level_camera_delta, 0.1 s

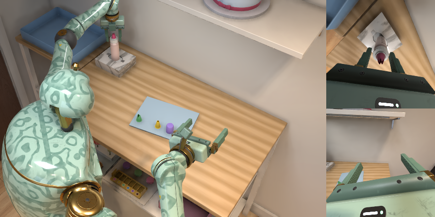R 154 882 728, 56 11 82, 81 -26 -52, 110. L -210 1174 1531, 0 100 0, 100 0 6, 50. Base. Camera 1345, 2 74 67, 100 -3 0

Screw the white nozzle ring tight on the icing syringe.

R500500500 L500501500500446500500 B500500500
